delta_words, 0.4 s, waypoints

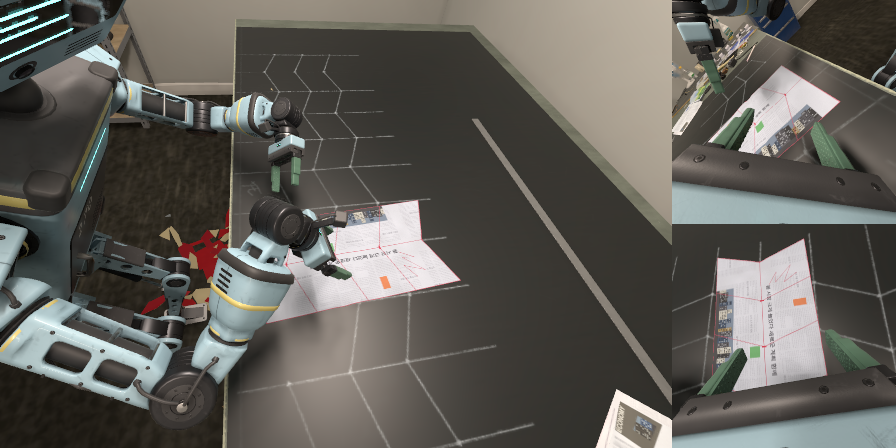R 53 590 353, 56 80 21, 34 1 -94, 110. L -85 623 580, 4 45 -89, -64 69 32, 80. Camera 738, 7 81 59, 100 -9 0

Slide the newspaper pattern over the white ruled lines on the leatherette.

R right 24 down 75 away 59 tipnear 2 ccw 1 tipleft 5 L near 1 tipaway 0
